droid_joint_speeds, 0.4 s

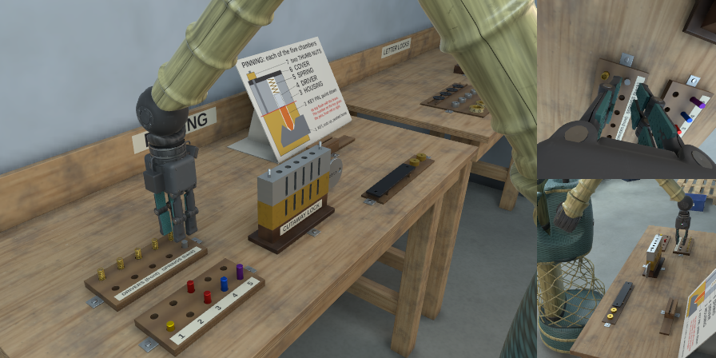R joints 147 -5 -8 104 11 -45 -83, 734 -254 73, -1 -1 -100, -94 33 1, 27. Torso joints 500. Camera 303 390 564, 32 -83 -46, -94 -35 -1

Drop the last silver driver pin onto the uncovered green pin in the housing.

[-0.04, 0.00, 0.00, 0.00, 0.01, 0.04, -0.01, 0.76, -0.002]
